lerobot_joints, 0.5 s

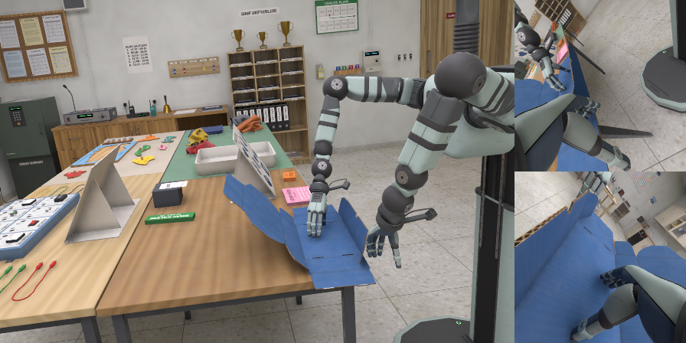R joints 104 14 21 96 -13 3 -74, 486 -56 793, 3 3 -100, 45 89 4, 81, tips 12 -11 103, 18 89 104, 3 89 105, -11 90 102. L joints 123 35 3 116 -6 -12 -107, 379 236 820, -3 14 -99, -16 98 15, 81, tips 13 10 103, 18 -89 104, 3 -90 106, -10 -90 102. Torso joints 739. Base. Camera 747 1166 1355, -6 -96 -27, -99 9 -10
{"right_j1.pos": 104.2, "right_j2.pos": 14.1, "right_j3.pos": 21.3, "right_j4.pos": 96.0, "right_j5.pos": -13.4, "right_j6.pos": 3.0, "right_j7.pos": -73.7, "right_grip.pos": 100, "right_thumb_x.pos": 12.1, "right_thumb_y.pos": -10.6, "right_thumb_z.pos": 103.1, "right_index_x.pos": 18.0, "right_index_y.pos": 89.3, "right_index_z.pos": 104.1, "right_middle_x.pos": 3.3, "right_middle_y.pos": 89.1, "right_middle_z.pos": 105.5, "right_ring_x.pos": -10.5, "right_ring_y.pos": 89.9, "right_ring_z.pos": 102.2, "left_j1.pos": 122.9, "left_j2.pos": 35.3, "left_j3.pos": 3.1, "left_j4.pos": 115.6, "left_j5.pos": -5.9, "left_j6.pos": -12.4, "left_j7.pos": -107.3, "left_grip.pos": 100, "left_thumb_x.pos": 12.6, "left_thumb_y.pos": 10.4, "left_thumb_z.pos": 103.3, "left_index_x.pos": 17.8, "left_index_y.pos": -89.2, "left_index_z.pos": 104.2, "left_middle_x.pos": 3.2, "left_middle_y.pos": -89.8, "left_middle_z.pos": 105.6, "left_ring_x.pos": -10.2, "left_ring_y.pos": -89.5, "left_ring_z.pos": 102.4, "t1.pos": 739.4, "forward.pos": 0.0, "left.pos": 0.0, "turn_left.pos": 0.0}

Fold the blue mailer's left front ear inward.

{"right_j1.pos": 102.2, "right_j2.pos": 14.3, "right_j3.pos": 21.0, "right_j4.pos": 94.8, "right_j5.pos": -14.1, "right_j6.pos": 3.0, "right_j7.pos": -74.3, "right_grip.pos": 89, "right_thumb_x.pos": 14.1, "right_thumb_y.pos": 3.5, "right_thumb_z.pos": 106.2, "right_index_x.pos": 17.8, "right_index_y.pos": 89.0, "right_index_z.pos": 104.3, "right_middle_x.pos": 4.4, "right_middle_y.pos": 81.2, "right_middle_z.pos": 106.5, "right_ring_x.pos": -10.6, "right_ring_y.pos": 89.9, "right_ring_z.pos": 102.2, "left_j1.pos": 118.1, "left_j2.pos": 24.4, "left_j3.pos": 12.7, "left_j4.pos": 104.5, "left_j5.pos": -5.5, "left_j6.pos": -20.3, "left_j7.pos": -101.2, "left_grip.pos": 100, "left_thumb_x.pos": 12.5, "left_thumb_y.pos": 10.4, "left_thumb_z.pos": 103.3, "left_index_x.pos": 17.8, "left_index_y.pos": -89.3, "left_index_z.pos": 104.6, "left_middle_x.pos": 3.3, "left_middle_y.pos": -89.6, "left_middle_z.pos": 105.8, "left_ring_x.pos": -10.6, "left_ring_y.pos": -89.7, "left_ring_z.pos": 102.4, "t1.pos": 738.4, "forward.pos": 0.1, "left.pos": 0.0, "turn_left.pos": 0.0}
